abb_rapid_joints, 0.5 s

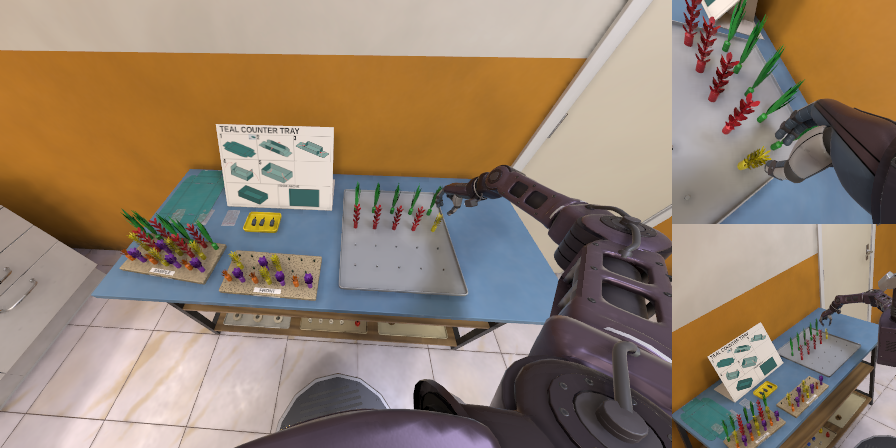R joints 67 64 -83 54 113 -41 -39, 551 -466 122, 0 0 -100, 97 26 0, 28, tips 13 19 105, 20 59 105, 5 60 105, -8 34 56, -18 33 50. Torso joints 729. Base. Head -12 50. Camera 126 -19 645, 63 -13 -77, -20 -98 0
MoveAbsJ [66.8,63.9,-83.2,54.0,113.1,-40.8,-38.5], vmax, fine, tool0;
g_MoveTo 28.0;
Set_thumb [12.9,18.8,104.8];
Set_index [19.7,59.3,105.2];
Set_middle [5.2,59.6,105.2];
Set_ring [-8.1,34.2,55.6];
Set_little [-17.7,32.8,49.9];
Set_torso [728.7];
Set_base [0.0,0.0,0.0];
Set_head [-11.6,50.0];

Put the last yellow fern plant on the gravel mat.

MoveAbsJ [66.4,62.9,-85.4,52.6,115.9,-38.9,-40.7], vmax, fine, tool0;
Set_thumb [13.0,18.8,104.8];
Set_index [20.0,59.3,105.3];
Set_middle [5.2,59.7,105.2];
Set_ring [-8.1,34.3,54.8];
Set_little [-17.5,32.8,49.8];
Set_torso [730.1];
